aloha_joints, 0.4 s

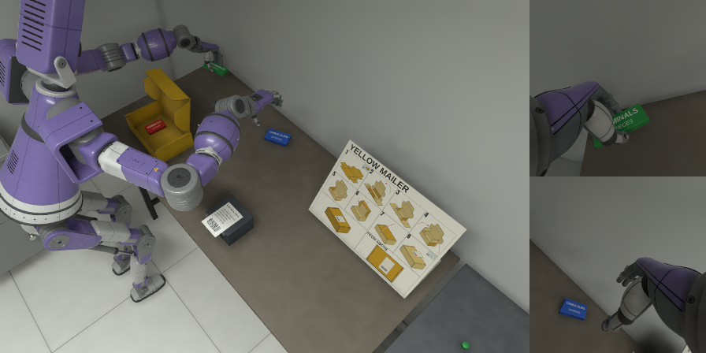R joints 117 75 -89 108 58 -42 33, 598 -320 1049, 36 -2 -93, 91 22 35, 79, tips 15 0 125, 21 94 125, 4 94 125, -13 94 121. L joints 87 20 -46 50 38 -55 39, 736 179 865, 6 -23 -97, -97 -24 -1, 36, tips 15 -20 124, 21 -70 125, 4 -70 125, -13 -70 121. Torso joints 422. Base. Camera -38 -1056 2026, 38 45 -81, 76 -65 0
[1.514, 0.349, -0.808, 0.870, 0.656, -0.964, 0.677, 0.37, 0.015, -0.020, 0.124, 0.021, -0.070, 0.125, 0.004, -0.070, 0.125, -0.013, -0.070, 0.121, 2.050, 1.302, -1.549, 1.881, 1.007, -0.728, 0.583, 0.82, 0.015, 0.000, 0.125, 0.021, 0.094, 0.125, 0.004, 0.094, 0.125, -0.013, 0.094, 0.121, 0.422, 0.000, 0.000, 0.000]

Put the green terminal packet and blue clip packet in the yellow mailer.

[1.417, 0.657, -0.801, 1.423, 0.649, -1.083, 0.775, 0.22, 0.016, -0.032, 0.122, 0.021, -0.064, 0.124, 0.004, -0.068, 0.124, -0.012, -0.069, 0.122, 2.018, 1.053, -1.674, 1.583, 1.131, -0.701, 0.325, 0.82, 0.015, 0.000, 0.125, 0.021, 0.094, 0.125, 0.004, 0.094, 0.125, -0.013, 0.094, 0.121, 0.422, 0.000, 0.000, 0.000]
